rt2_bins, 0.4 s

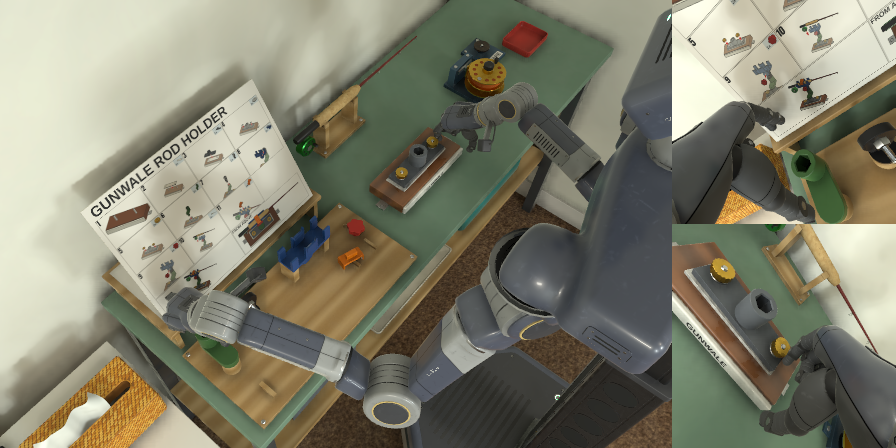R 463 -283 56, 5 -17 -99, 97 25 0, 43, tips 15 5 124, 14 82 126, 7 44 74, -10 40 66, -21 39 59. L 548 450 129, 0 0 -100, -100 -1 0, 96, tips 16 12 123, 24 -106 124, 7 -106 125, -10 -40 66, -22 -39 60. Base. Camera 22 683 1252, 35 -42 -83, -77 -64 0

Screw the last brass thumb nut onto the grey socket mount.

0 123 130 128 128 128 128 138 128 128 128 129 132 128 128 128 128 128 128 128 128 128 128 128 128 128 128 128 128 0 128 128 128 128 128 128 128 128 128 128 128 128 128 128 128 128 128 128
